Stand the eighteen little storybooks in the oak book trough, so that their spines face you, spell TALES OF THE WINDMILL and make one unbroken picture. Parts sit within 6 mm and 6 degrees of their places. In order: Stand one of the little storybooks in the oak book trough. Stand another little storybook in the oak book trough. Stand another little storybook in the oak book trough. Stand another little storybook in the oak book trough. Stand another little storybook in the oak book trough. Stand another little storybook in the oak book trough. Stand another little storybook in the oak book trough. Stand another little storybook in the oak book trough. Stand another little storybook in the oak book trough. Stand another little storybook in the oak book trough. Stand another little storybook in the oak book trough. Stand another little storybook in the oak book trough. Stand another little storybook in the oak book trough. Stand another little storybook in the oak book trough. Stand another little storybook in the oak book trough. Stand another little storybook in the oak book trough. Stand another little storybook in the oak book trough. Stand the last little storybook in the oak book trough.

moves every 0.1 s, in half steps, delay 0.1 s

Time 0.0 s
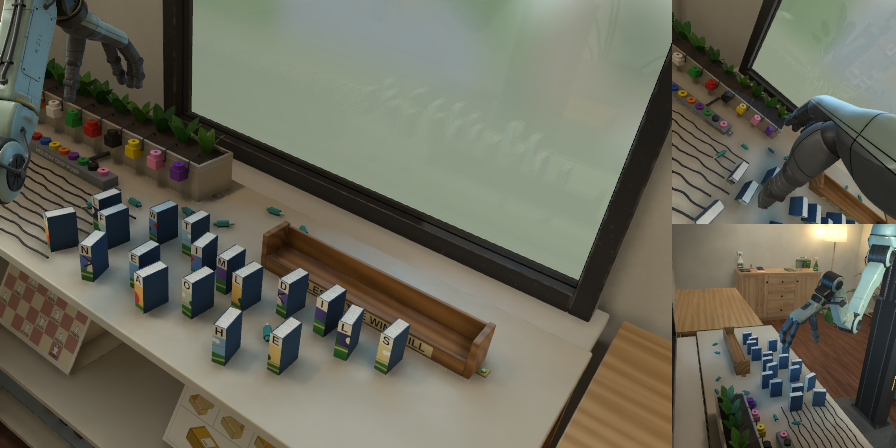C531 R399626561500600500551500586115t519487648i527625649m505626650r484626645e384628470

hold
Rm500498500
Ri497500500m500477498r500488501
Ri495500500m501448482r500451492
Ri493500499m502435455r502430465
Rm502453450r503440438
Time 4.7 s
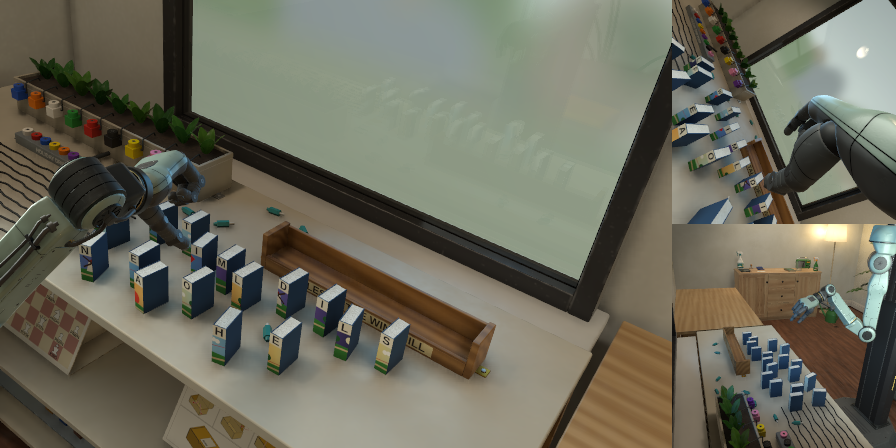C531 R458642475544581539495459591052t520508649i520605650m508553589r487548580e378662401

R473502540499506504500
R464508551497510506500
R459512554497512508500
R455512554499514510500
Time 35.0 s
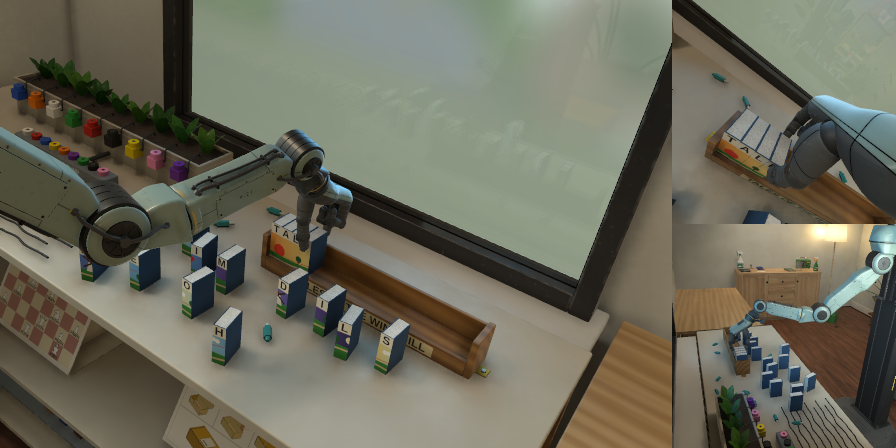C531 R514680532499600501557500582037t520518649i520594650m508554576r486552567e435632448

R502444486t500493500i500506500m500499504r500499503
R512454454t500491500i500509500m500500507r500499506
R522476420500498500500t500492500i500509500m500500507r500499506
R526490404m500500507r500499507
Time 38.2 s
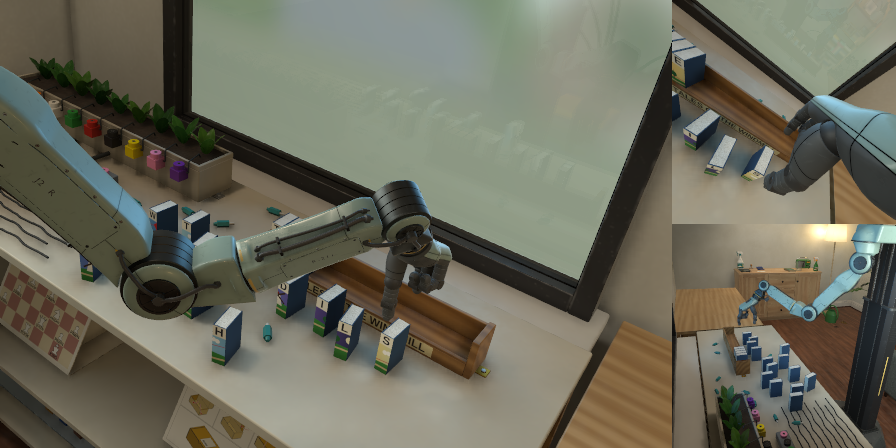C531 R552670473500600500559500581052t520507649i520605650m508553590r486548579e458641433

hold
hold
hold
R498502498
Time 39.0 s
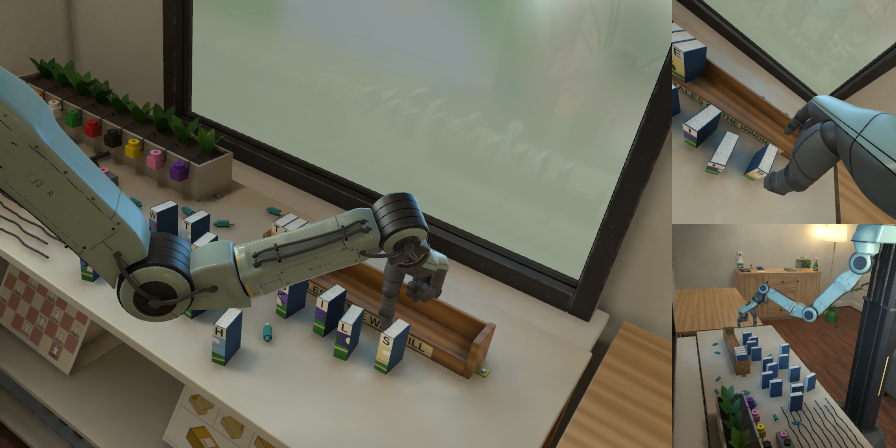C531 R552677474499600500559500581052t520507649i520605650m508553590r486548579e457642433

R500524500
hold
hold
hold
R500522500t500502500i500498500
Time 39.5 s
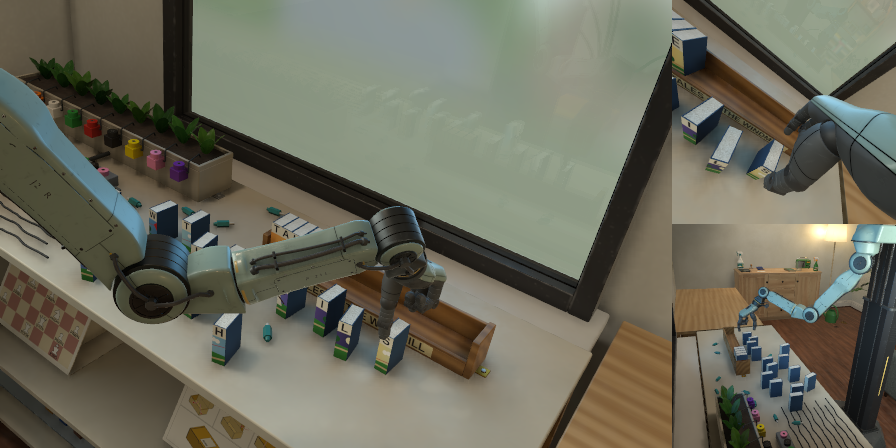C531 R552681474500600500559500581052t520507649i520605650m508553590r486548579e456643433

R500542500t500506500i500495500
R500540500t500509500i500491500
R500524500t500511500i500490500
R500510500t500504500i500495500
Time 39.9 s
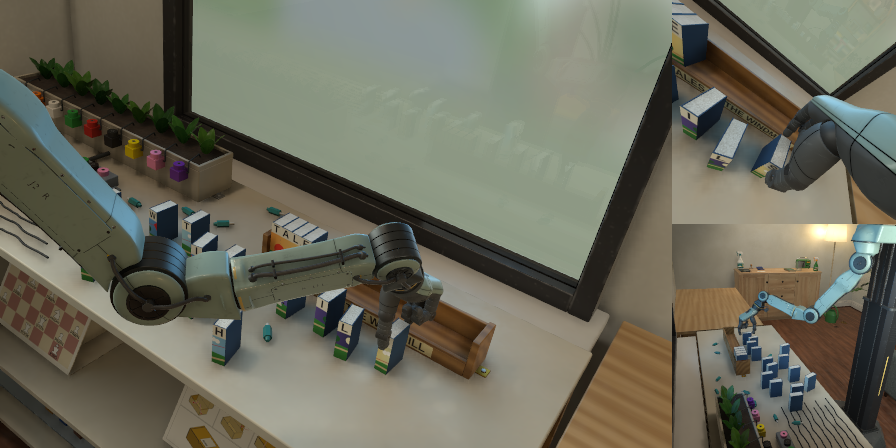C531 R552689474500600500559500581040t520516649i520597650m508553590r486548579e454644433

Rt500508499i500492499m500500499r500500499
Rt501520497i502481497m500500496r500500497
R500496500t502533493i504469493r500500496
R500478500t503534492i505467492m500500496
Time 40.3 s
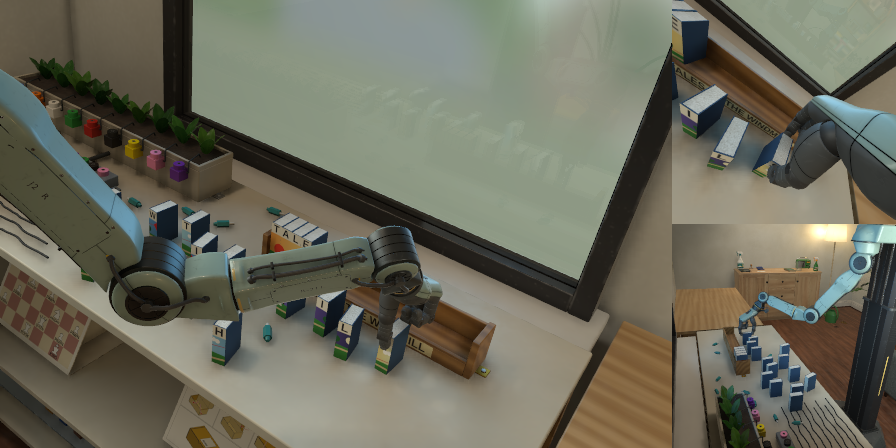C531 R552689474500600500559500581032t519521649i520592650m508553586r486548577e454644432

R498456500t503534491i504466491m500500496r500500497
R497430504t503531493i503469493m500500496r500500497
R490412515t503527494i502472494m500500496r500501497
R477410539t502523496i502477496m500500496r500501497
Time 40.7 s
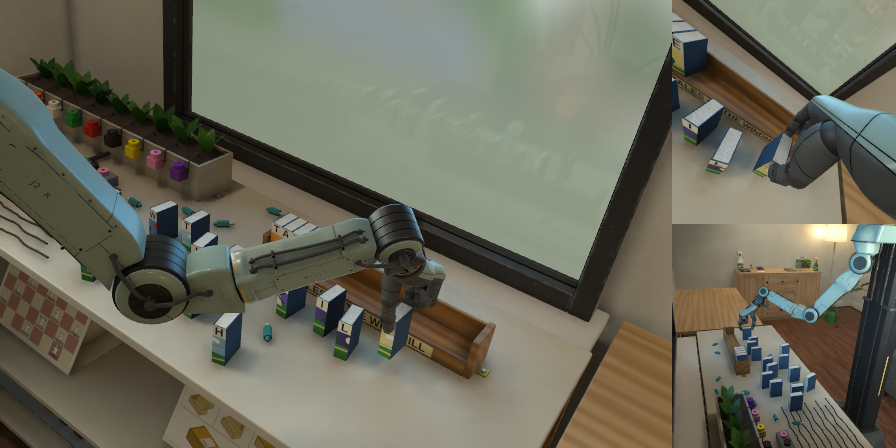C531 R552678474500600500559500581032t519521649i520592650m508553582r486548573e455643433

R464424561502500502500t502517497i502482497m500500496r500501497
R456442577t501513498i501487498m500500497r500501497
R449458585500498502500t501509499i502490499m500501497r500501497
R445470590t500508499i501491499r500501498
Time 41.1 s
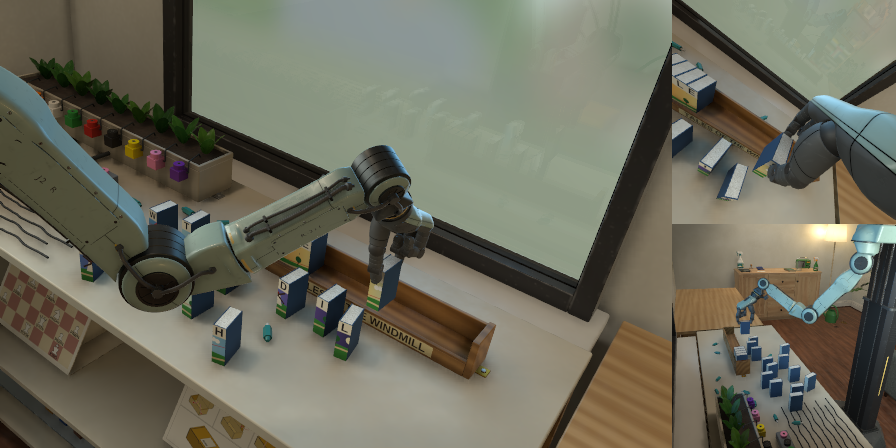C531 R542662491500600501559499581033t520520649i519592650m508553577r486550569e454642441

R445478590r500502498
R446484592502498502500t500512498i501488498
R446490592t501515498i502485498
R447494590t501516498i502484498
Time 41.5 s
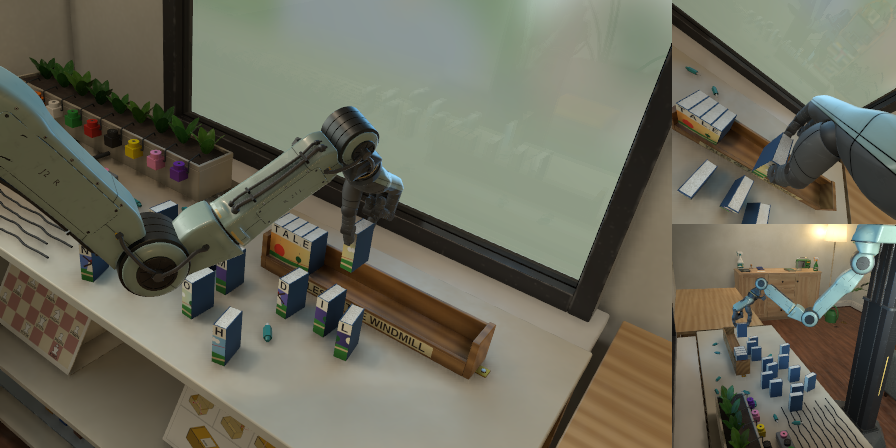C531 R531658509499600501558500581034t520520649i519592650m508554576r486552567e451643447

R449496585500500502500t501518497i502483497
R460496566t501517497
R474498544i502484497
R487500522t501516498i502485498
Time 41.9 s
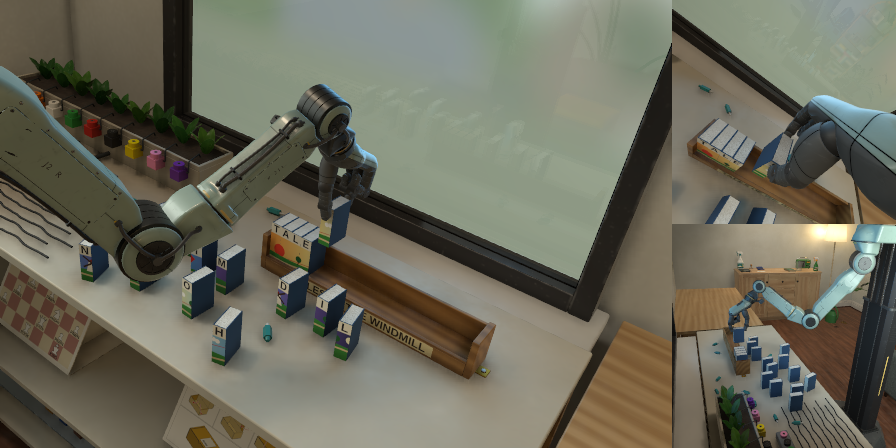C531 R520657526498600501558500581033t520520649i519591650m508554576r486552567e446643456

hold
hold
R500514500504498501500
R498532500
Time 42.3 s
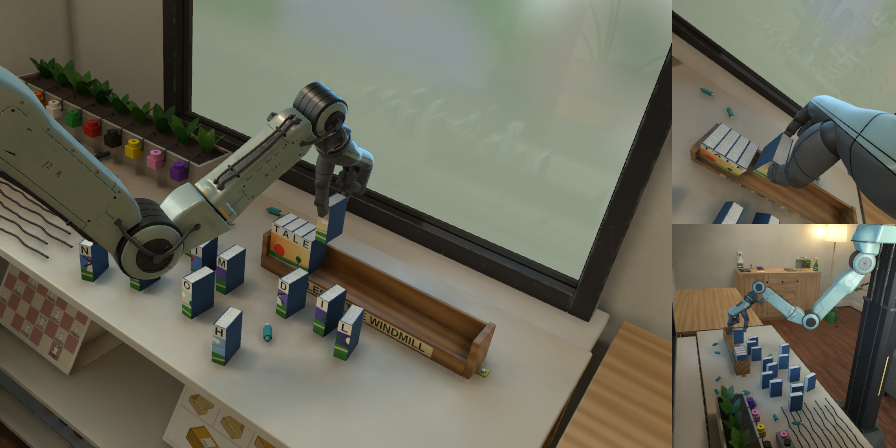C531 R520658527498600502558500582033t520520649i520592650m508554576r486552567e446643457

R498552498
R498562500502500500500t501515498i502486498
R498566502t501514498
R501558504502500498500i501486498
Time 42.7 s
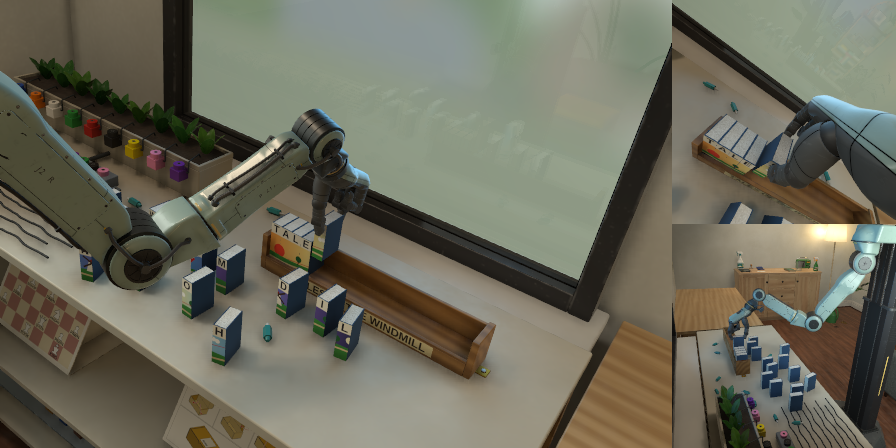C531 R520670527497600503557499582033t520520649i520592650m508554576r486552567e442646454

R499548504502500498500t501515498i501485498
R499536504
R497524504
R496514503
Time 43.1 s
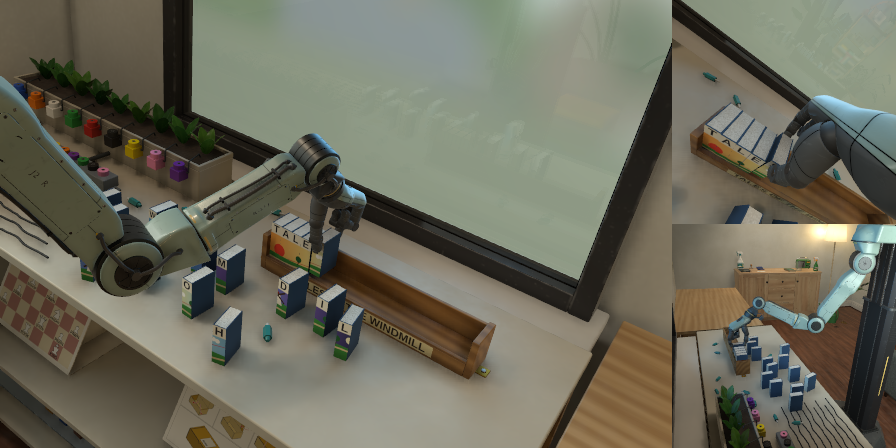C531 R519680528498600504557498582033t520520649i520592650m508554576r486552567e439648452

R498508502498500500500
Rt501514498i502487498
Rt501513498
R500500500
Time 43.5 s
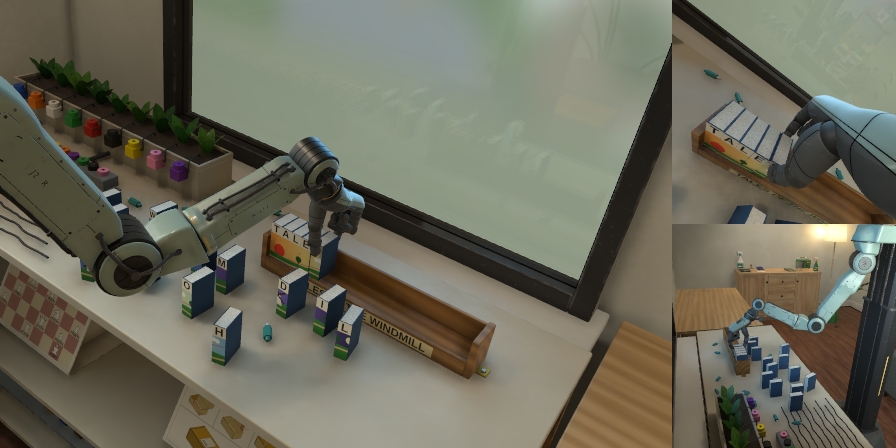C531 R519681528498600503557499582033t520520649i520592650m508554576r486552567e439648452

Rt500514498i501486498
Rt501516498i501485498
R498500500t501512498i501488498
R498502500498500500500t501504500i501496500
R496502503498500498500t500499500i501500500
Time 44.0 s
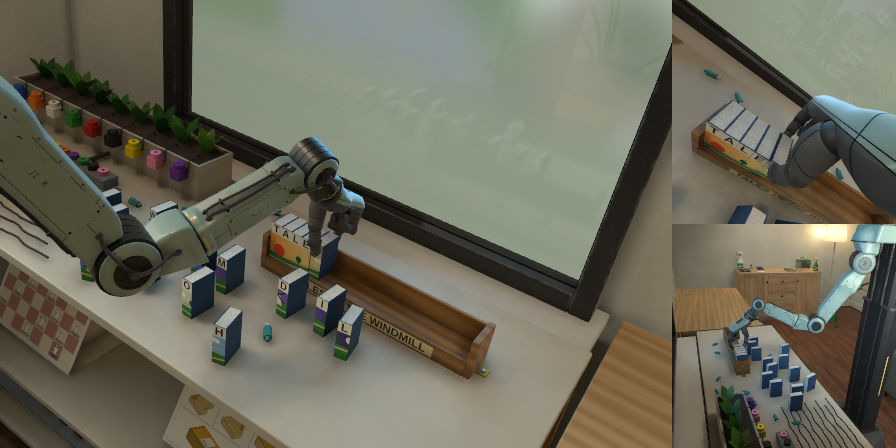C531 R519681528498600503557499582034t520520649i520592650m508554576r486552567e439648452

Ri500501500
R498498500t500499500i500501500
R500490500t500499500i500501500
R500480498t500497500i500503500
